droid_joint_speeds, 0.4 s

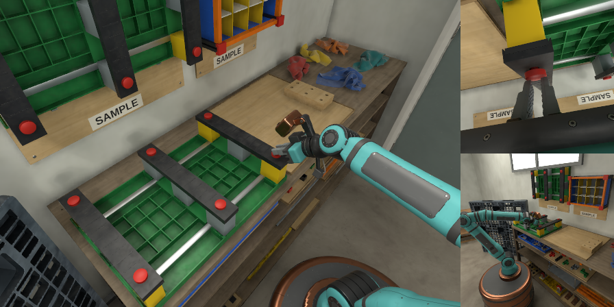R joints 17 -33 136 35 33 -45, 479 -57 152, 78 8 -61, -11 99 -1, 13. Camera 88 510 788, 53 -48 -70, -67 -74 1

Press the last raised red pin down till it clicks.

[0.00, 0.03, 0.03, 0.00, -0.02, -0.01, 0.88]
